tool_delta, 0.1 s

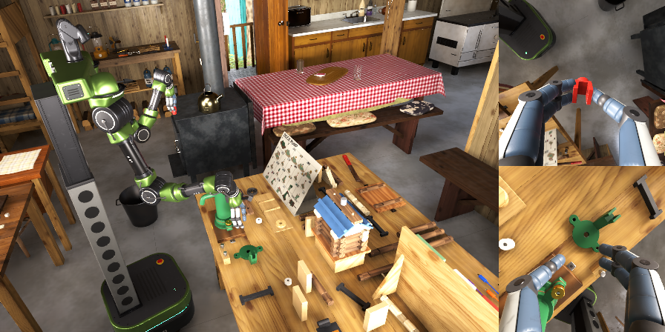R -102 1044 1181, 17 95 -26, -27 -21 -94, 49, tips 0 -34 145, 12 33 146, -12 33 146. L -523 819 2004, -1 100 1, 17 -1 99, 18, tips 0 18 144, 12 -17 145, -12 -18 145. Base. Camera 1190, -4 54 84, 100 7 0

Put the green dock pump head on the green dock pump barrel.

R560531505490531440500t500500500i500500500m500500500 L500500500500500500485t500475488i500520491m500520491 B500500500
